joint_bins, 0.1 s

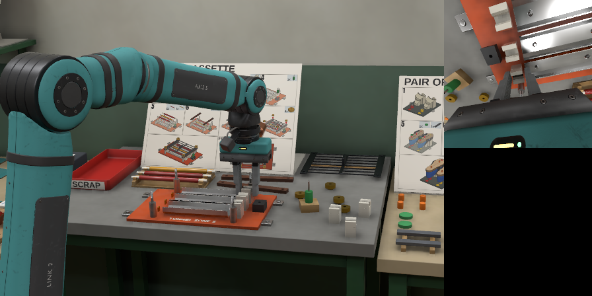R joints 3 7 99 0 73 -21, 722 -40 36, 0 0 -100, -31 95 0, 28. Camera -598 -880 598, 79 54 -28, 55 -83 -4

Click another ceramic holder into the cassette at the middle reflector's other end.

128 127 124 128 133 128 65
